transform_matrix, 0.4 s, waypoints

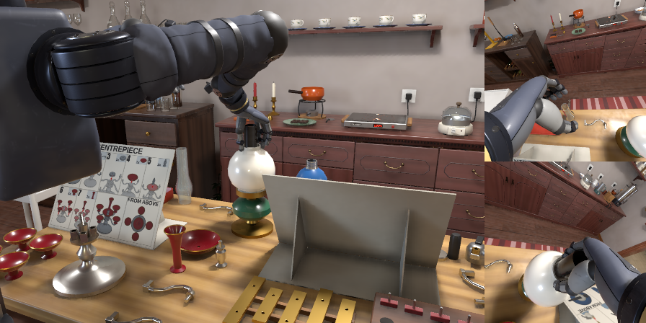R 647 -21 278, 4 6 -100, 97 -23 2, 49, tips 15 13 124, 21 77 125, 4 78 126, -12 70 122, -28 73 109. L 606 239 436, 23 -32 -92, -82 -58 0, 63, tips 15 -8 125, 21 -86 126, 4 -86 125, -12 -87 122, -28 -90 109. Base. Camera -260 -712 571, 75 60 -29, 62 -78 -2
right matrix: 0.230 0.973 0.037 0.647 0.971 -0.232 0.065 -0.021 0.072 0.021 -0.997 0.278; gripper: 0.049; thumb: 0.015 0.013 0.124; index: 0.021 0.077 0.125; middle: 0.004 0.078 0.126; ring: -0.012 0.070 0.122; little: -0.028 0.073 0.109
left matrix: 0.530 -0.816 0.232 0.606 -0.750 -0.578 -0.320 0.239 0.395 -0.004 -0.919 0.436; gripper: 0.063; thumb: 0.015 -0.008 0.125; index: 0.021 -0.086 0.126; middle: 0.004 -0.086 0.125; ring: -0.012 -0.087 0.122; little: -0.028 -0.090 0.109
base: 0.000 0.000 0.000

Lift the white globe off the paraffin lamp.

right matrix: 0.230 0.973 0.035 0.646 0.970 -0.232 0.066 -0.020 0.072 0.018 -0.997 0.310; gripper: 0.035; thumb: 0.017 0.039 0.119; index: 0.020 0.060 0.122; middle: 0.005 0.067 0.123; little: -0.028 0.072 0.109
left matrix: 0.530 -0.816 0.232 0.606 -0.750 -0.579 -0.320 0.239 0.395 -0.004 -0.919 0.436; little: -0.028 -0.089 0.109
